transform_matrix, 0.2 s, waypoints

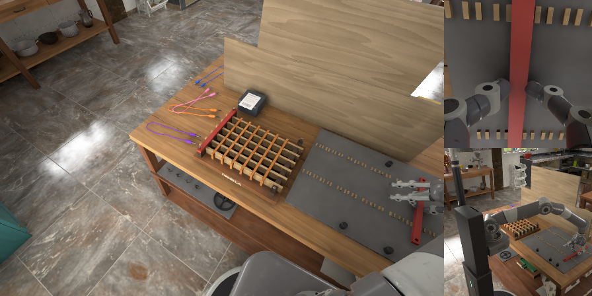R 674 -352 34, 0 3 -100, 7 100 3, 17, tips 0 -21 175, 30 116 164, 0 19 177, -30 119 161. Base. Camera 4 192 872, 52 29 -81, 48 -88 0
matrix: -0.997 0.072 0.004 0.674 0.072 0.997 0.031 -0.352 -0.002 0.031 -1.000 0.034; gripper: 0.017; thumb: 0.000 -0.021 0.175; index: 0.030 0.116 0.164; middle: 0.000 0.019 0.177; ring: -0.030 0.119 0.161
base: 0.000 0.000 0.000

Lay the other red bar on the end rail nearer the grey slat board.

matrix: -0.997 0.072 0.004 0.673 0.072 0.997 0.034 -0.348 -0.002 0.034 -0.999 0.083; gripper: 0.002; thumb: 0.000 -0.007 0.170; index: 0.030 0.109 0.169; middle: 0.000 -0.001 0.169; ring: -0.030 0.107 0.170
base: 0.001 0.000 0.001
